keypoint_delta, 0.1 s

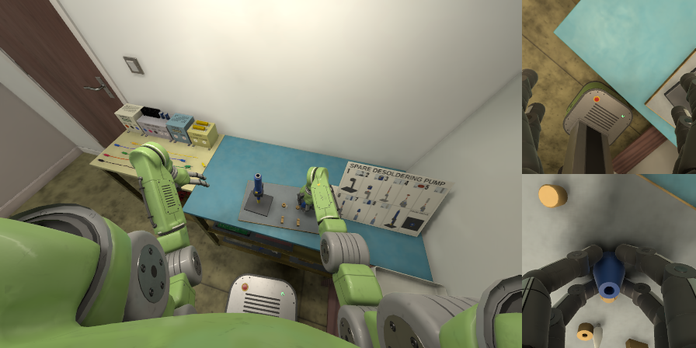R 225 822 388, 0 100 0, 30 0 -95, 11, tips 19 -13 147, 18 14 147, -18 14 147, -18 -14 147. L -297 619 358, 5 98 17, 87 -13 47, 126, tips 18 74 147, 18 -74 147, -18 -74 147, -18 74 147. Base. Camera 852, 0 82 58, 100 0 0

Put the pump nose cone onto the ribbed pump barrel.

R500500500503499490497499510t500506498i500491497m500491497r500508497 L500500500500500500500500500 B500500500
